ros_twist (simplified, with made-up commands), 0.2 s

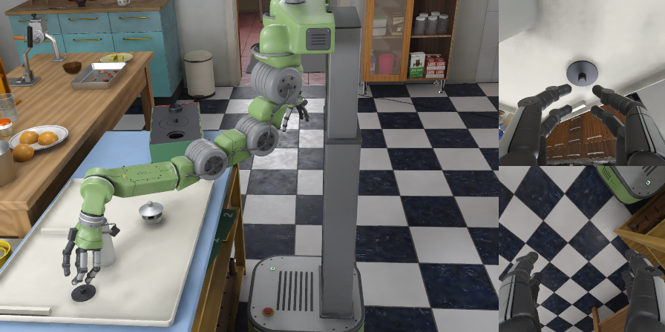R 65 -596 725, 0 0 -100, 69 72 0, 126, tips 18 -74 147, 18 74 147, -18 74 147, -18 -74 147. L 587 619 852, 29 31 -91, -73 69 0, 30, tips 18 23 147, 18 -23 147, -18 -23 146, -18 23 146. Base. Camera -20 1629 1756, 12 -86 -49, -99 -10 -5

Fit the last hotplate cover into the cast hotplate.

right_twist: {linear: {x: 0.000, y: 0.000, z: 0.000}, angular: {x: 0.00, y: 0.00, z: 0.00}}
right_gripper: {position: 0.126}
right_thumb: {thumb_x: 0.000, thumb_y: 0.000, thumb_z: 0.000}
right_index: {index_x: 0.000, index_y: 0.000, index_z: 0.000}
right_middle: {middle_x: 0.000, middle_y: 0.000, middle_z: 0.000}
right_ring: {ring_x: 0.000, ring_y: 0.000, ring_z: 0.000}
left_twist: {linear: {x: 0.012, y: 0.009, z: -0.044}, angular: {x: 0.00, y: 0.00, z: 0.00}}
left_gripper: {position: 0.030}
left_thumb: {thumb_x: 0.000, thumb_y: 0.000, thumb_z: 0.000}
left_index: {index_x: 0.000, index_y: 0.000, index_z: 0.000}
left_middle: {middle_x: 0.000, middle_y: 0.000, middle_z: 0.000}
left_ring: {ring_x: 0.000, ring_y: 0.000, ring_z: 0.000}
cmd_vel: {linear: {x: 0.000, y: 0.000}, angular: {z: 0.00}}
